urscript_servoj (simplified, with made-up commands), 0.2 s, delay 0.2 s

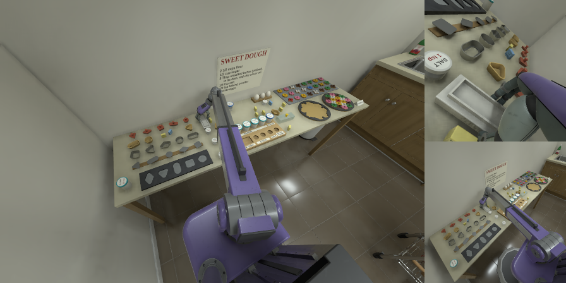R joints 21 82 306 36 -95 -110, 768 -162 26, 0 3 -100, 4 100 3, 53, tips 15 12 122, 23 80 123, 6 79 122, -8 29 72, -16 31 63. Torso joints 700. Base. Camera 23 136 811, 53 -27 -80, -45 -89 0
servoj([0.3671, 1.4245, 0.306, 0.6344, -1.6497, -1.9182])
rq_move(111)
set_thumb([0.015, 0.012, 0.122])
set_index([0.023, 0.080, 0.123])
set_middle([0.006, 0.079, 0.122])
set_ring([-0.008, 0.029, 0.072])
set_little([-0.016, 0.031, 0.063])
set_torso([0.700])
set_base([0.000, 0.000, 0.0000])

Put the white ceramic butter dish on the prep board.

servoj([0.3769, 1.5205, 0.276, 0.6399, -1.7328, -1.8691])
rq_move(152)
set_thumb([0.016, 0.030, 0.119])
set_index([0.023, 0.070, 0.122])
set_middle([0.006, 0.067, 0.120])
set_ring([-0.008, 0.028, 0.066])
set_little([-0.016, 0.030, 0.059])
